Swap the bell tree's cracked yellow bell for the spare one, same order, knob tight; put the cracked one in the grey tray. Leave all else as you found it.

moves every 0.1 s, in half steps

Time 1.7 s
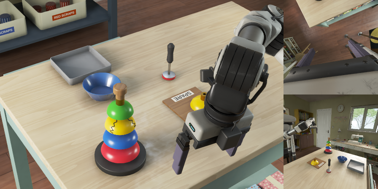C538 R533657403489599511588505547110e573627475

hold
R500494500
R500480500e500482500
R500462500e500464500
R500452500e500452500
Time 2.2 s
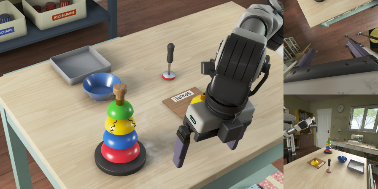C538 R533652403489599511588505547110e573623475

R500454500e500452500
R500460500e501456502
R500474500e499470502
hold
R500500500
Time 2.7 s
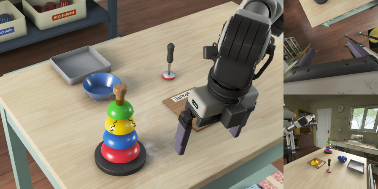C538 R533645403489599511588505547110e573614476

hold
hold
hold
B500502500
B501508500
B503518500
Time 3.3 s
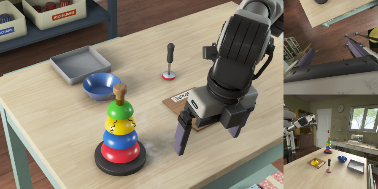C538 R532645403489599511588505547110e572615475

B504527501
B505534501
B505537501
B506538500
B505536500
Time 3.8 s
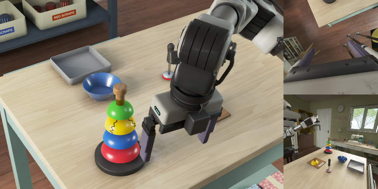C538 R516645398489599511588505547110e556615470

B505531500
B503524501
B502515501
hold
hold
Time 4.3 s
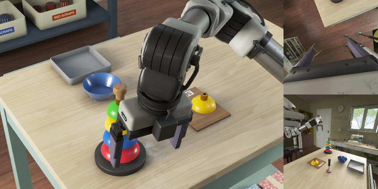C538 R505645394489599511588505547110e545615467

hold
hold
hold
hold
hold
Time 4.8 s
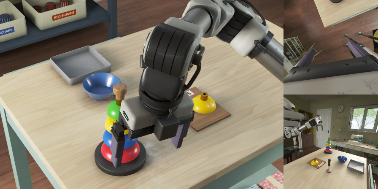C538 R506645395489599511588505547110e546615467

R498502509500502500500
R493504519499506498500
R487506537498510499500
R484508552498516499500
R479512574495522497500
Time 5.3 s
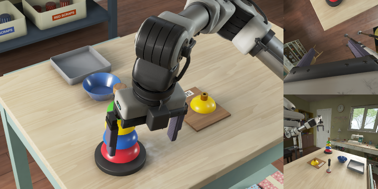C538 R503647403491599511592505539110e548616472

R477514589495526497500e528524555
R477516602495528497500
R478516606495530497500
R478516608493530498500
R480516607493530498500
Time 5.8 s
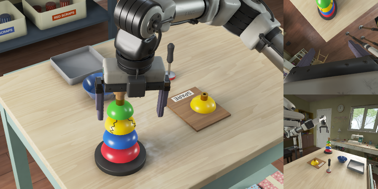C538 R497650429495600506599504515110e556621486

R485516608495532497500e538524546
R488516607495532497500
R490516605495530497500e545506535
R491516602493528498500e549490528
R496512588495524497500
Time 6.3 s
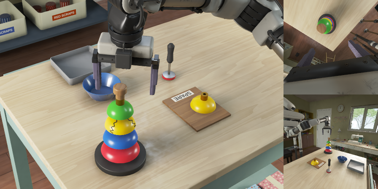C538 R493655455499600501599501488110e567624496

R499508569496520499500
R499506548498514501500
R499504534500510500500
R499504519
R498502509
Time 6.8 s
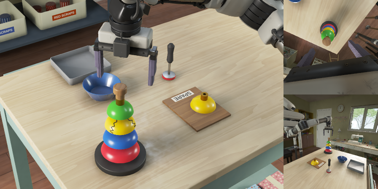C538 R493656465500600500598500479110e572625499

hold
R501500502
hold
R500500500
hold
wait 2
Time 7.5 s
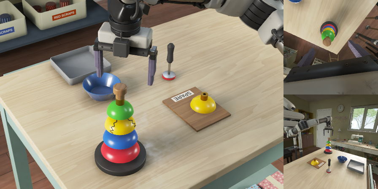C538 R493656465500600500598500479110e572625499

R498504501498504501460
R495512504498508501460
R488526508500512500460
R484536509500516500500
R487544506500514500460
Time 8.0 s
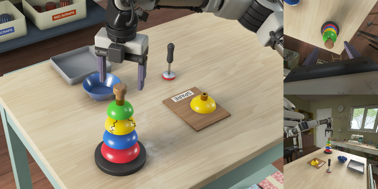C538 R490662467500600500595500469076e571627500

R493546504500508500463
R499538502
R501524502
R500512500
hold
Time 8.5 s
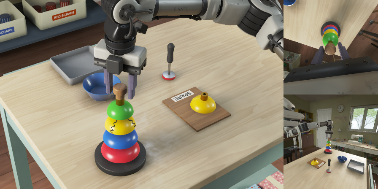C538 R490669467500600500595500468046e571630501

hold
R500500500500500500481
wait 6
R502500499500500500490
hold
hold
hold
hold
hold
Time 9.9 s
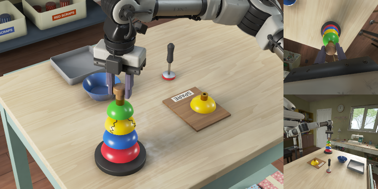C538 R489669467500600500595500467032e571630501

R502500499500474500500
R502502499500444500500
R502504499500414500500
R502504499500396500500e500498500
R502504499500386500500
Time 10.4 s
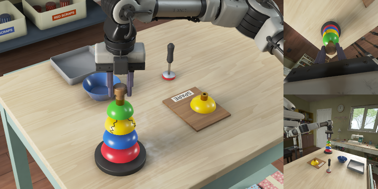C538 R490669467500600500598500519032e571631501

R502504499500386500500
R502504499500386500500e500500500
R502504499500384500500
R500502500500384500500
R499500498500384500500e500498500
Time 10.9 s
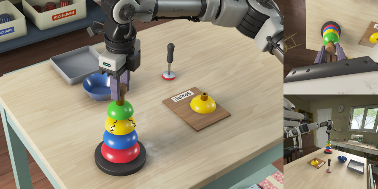C538 R490669467500600500537500593032e570632501

R499500498500384500500e506486498
R499500498501386502500
R499498498501386502500
R499498498501386502500e500498500
R499498498501386502500
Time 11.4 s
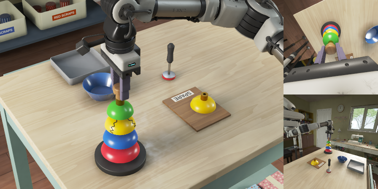C538 R490669468500600500442501581032e570632501

R501498498501386502500
R501498498501386502500e502496499
R501498496501386502500e506488498
R501498496501386502500
R501498496500384500500e499510502
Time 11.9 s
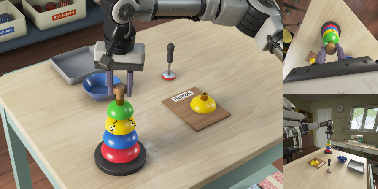C538 R490669468500600500400500496032e570631501

R501498496500384500500e502494499
R501498496500386500500
R501498498500386500500
R503498497500386500500e504496501
R503498497500386500500e506490500
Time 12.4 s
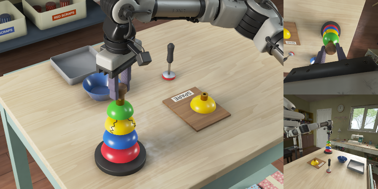C538 R489669468500600500450500413032e570632501

R503498497500388500500
R503498497500404500500
R503498497500424500500
R503498497500456500500
hold
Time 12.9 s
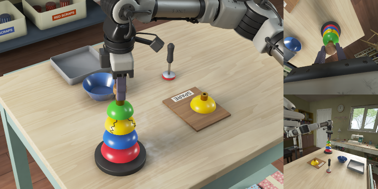C538 R489668467500600500521500402032e570633501

hold
R503498497500500500500
hold
R502500499
hold
hold
hold
R500500500500500500500
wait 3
R500500500500502500511
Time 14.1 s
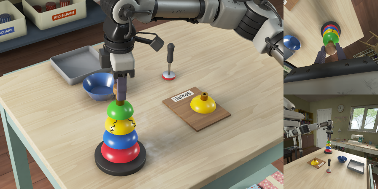C538 R489668467500600500523500403032e569634501

R502500499500504500500
R504498499500506500500
R504498499500510500500
R502500499500516500500
R500500500500536500500
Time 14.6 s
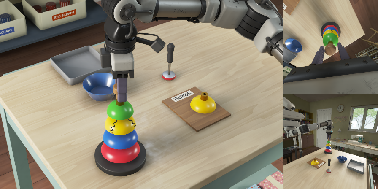C538 R490668467500600500514500401043e570633502

R498500501498558501500
R500500500498584501500
R500500500500604500500
R500500500500612500500
R500500500500614500500
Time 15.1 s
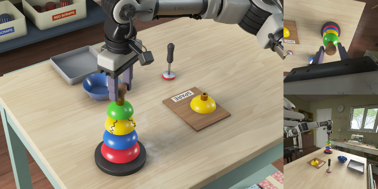C538 R490668467500600500437500422043e571629501

R500500500500614500500
R500500500500616500500
R500500500500616500500
R500500500498614501500
R500498500498614501500e503490497
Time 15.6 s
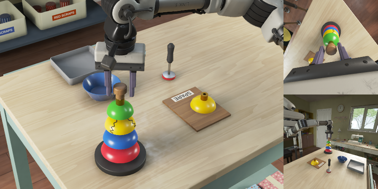C538 R490668467500600500401500511043e573623499

R500500500500614500500
R500500500500614500500e501494498
R500500500500614500500e499504502
R500500500500616500500
R500500500500616500500e500500500
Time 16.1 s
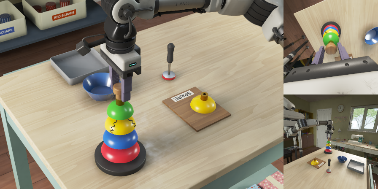C538 R490668467500600500457500590043e573622499

R500500500500614500500e500502500
R500500500500614500500e501504502
R501500502500614500500e499504502
R500500500500614500500
R500500500500616500500e500500500
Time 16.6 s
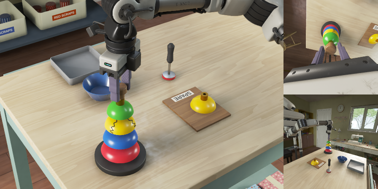C538 R490668467500600500552500585043e573622499

R500500500500616500500e498504501
R500500500500614500500
R500500500500614500500e500502500
R500498500500614500500
R500502500500614500500e499508502
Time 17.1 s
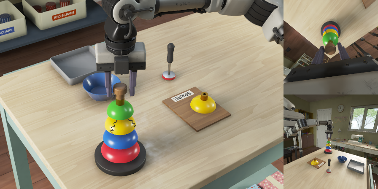C538 R490668467500600500600500502043e574622499

R501500502500616500500e499504502
R500502500498612501483
R500500500500598500500
R500498500500576500500
R500500500500542500500
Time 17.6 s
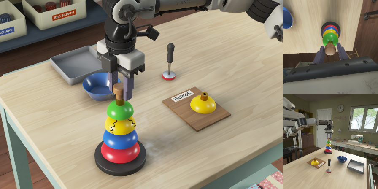C538 R490668467500600500569500427034e574619498

R500500500500508500500
R501500498500470500500
R501500498499442498500
R501500498499414498500e493530510
R501500498500394500490
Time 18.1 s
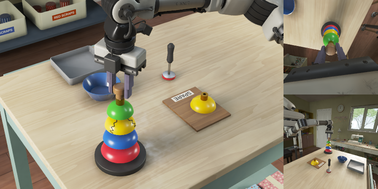C538 R490668467500600500592500461032e574621499

R501500498500382500500
R501500498500380500500
R501500498500382500500
R503500497500382500500
R503500497500382500500e489530505
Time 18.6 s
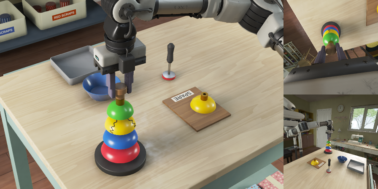C538 R489668467500600500581500558032e572628501

R503500497500380500500
R503500497502380499500e496510501
R503500497502380499500e502496499
R503500497500382500500
R503500497502382499500e498506501
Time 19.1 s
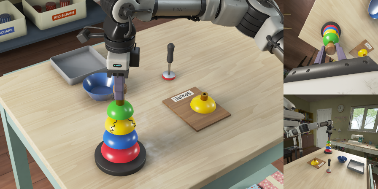C538 R489668467500600499494501600032e570631501

R504500499502382499500e504492499
R504500499500380500500
R504500499501380502500
R504500499501382502500e502496501
R502500499501382502500
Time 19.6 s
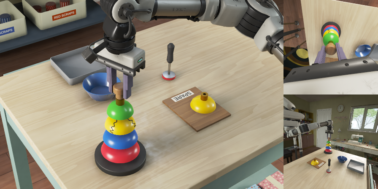C538 R489668467500600500412501547032e570632501

R502500499501382502500
R502500499501380502500e502500501
R502500499501380502500e506488498
R502500499501382502500
R502500499501382502500e499508502
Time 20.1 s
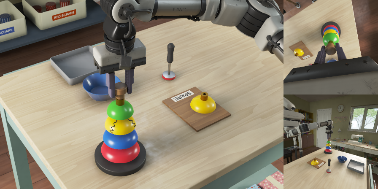C538 R490668467501600500414501450032e570631501

R502500499501382502500e502496501
R502500499500382500500
R501500498498382501500
R501500498498384501500
R501500498498398501500
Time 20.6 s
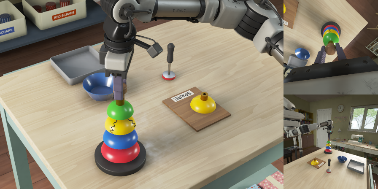C538 R490668467500600500495500400032e570633501

R501500498498420501500
R501500498498452501500
hold
hold
hold
R501500498498500501511
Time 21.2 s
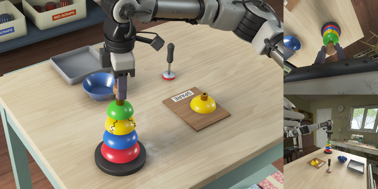C538 R490668468500600500523500403032e569635502

R501500498498504501500
R501500498498508501500
R501500498498514501500
R501500498498534501500
R500500500500558500500
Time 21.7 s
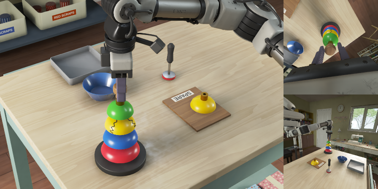C538 R490668467500600500504500400043e569635502

R500500500500584500500
R500500500500602500500
R500500500500612500500
R500500500500614500500
R500498500500614500500
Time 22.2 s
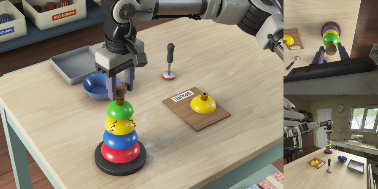C538 R490668467500600500424500435043e571630501

R500500500498614501500e511472495
R500500500500616500500
R500500500500616500500
R500500500500614500500
R501500502500614500500e505486496
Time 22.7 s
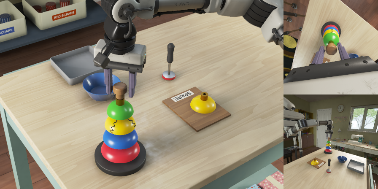C538 R490668467500600500405500530043e573622499

R500500500500614500500e502496499
R498500501501614502500
R500500500501614502500e501502502
R500498500500616500500
R500500500498616501500e499508502
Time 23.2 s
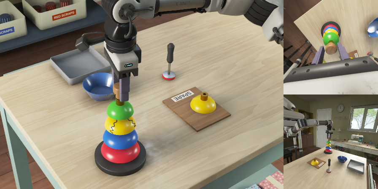C538 R490668467500600500474500597043e573622499

R500500500500614500500e498506501
R502502499500614500500
R500500500500614500500e498500501
R500498500500616500500
R500500500500616500500e497508503
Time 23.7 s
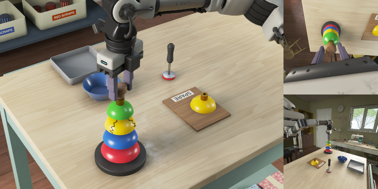C538 R490668467500600500568500573043e573621499

R501500502500614500500e498506501
R500502500500614500500
R500500500500614500500e500502500
R500498500500616500500
R500502500498616501500e501492498
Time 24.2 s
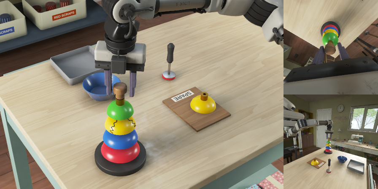C538 R490668467500600500598500482043e573622499

R501500502500612500483
R500500500500596500500e498502501
R500498500500576500500
R498500501498542501500
R500500500500508500500
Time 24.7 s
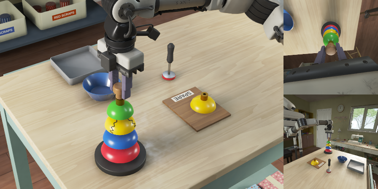C538 R490668467500600500568500427033e574620498

R501500498500470500500e495514505
R501500498500442500500
R501500498500414500500
R501500498500394500490
R501500498500384500500
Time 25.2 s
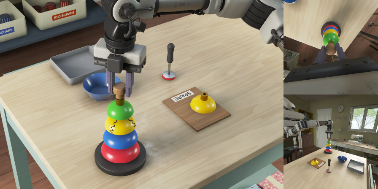C538 R490668468500600500598500482032e573624500

R501500498500382500500
R501500498500380500500
R501498498500380500500
R503498497500382500500
R503498497502382499500
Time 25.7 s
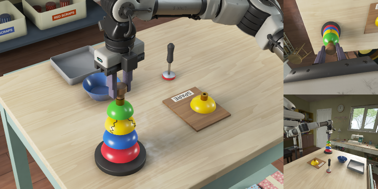C538 R489668468500600499567500574032e571630501

R503498497502382499500
R503498497500380500500e498506501
R503498497500380500500e506488498
R503498497500382500500e508484498
R504498499500382500500
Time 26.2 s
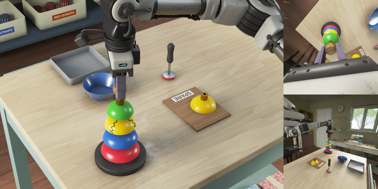C538 R489668467500600500472501596032e570630501

R504496499501382502500
R504496499501382502500e502498501
R504496499501382502500
R502496499501380502500
R502496499500380500500e504492499
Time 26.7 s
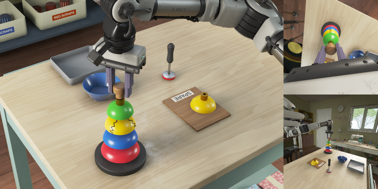C538 R490668467500600500403501526032e570632501

R502496499501382502500
R502496499501384502500
R502496499500382500500e504498501
R502496499500382500500e506488498
R502496499500384500500
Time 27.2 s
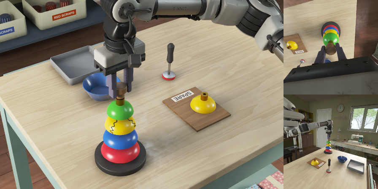C538 R490668467500600500427500431032e570631501

R502494499500384500500e501506502
R502494499500384500500e502492499
R501494498500388500500
R501494498500402500500
R501494498500422500500
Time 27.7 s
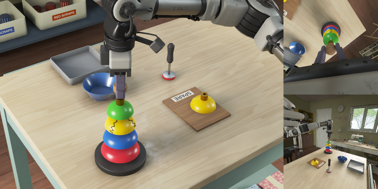C538 R490667467500600500512500401032e570632501

R499498498498454501500
hold
hold
hold
R500496500500506500500
R500490500500514500500
